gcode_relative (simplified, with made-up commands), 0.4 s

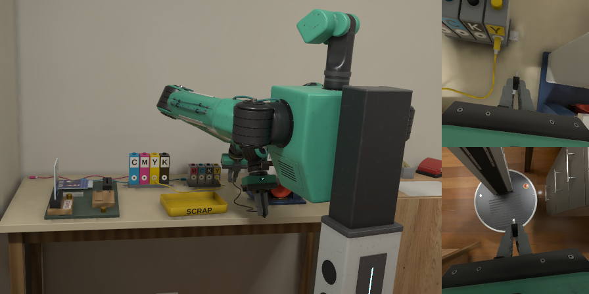R 246 98 80, -42 1 -91, 2 100 0, 10. L 670 17 64, 41 -10 -91, -21 -98 1, 10. Base. Camera -1085 852 637, 89 -39 -22, -39 -92 6

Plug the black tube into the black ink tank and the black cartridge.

T1 G91 G1 X43.6 Y-24.1 Z29.5 A0.1 B-0.1 C26.6 S0.5
T2 G91 G1 X18.3 Y51.6 Z41.4 A0.0 B-0.1 C0.5 S0.4
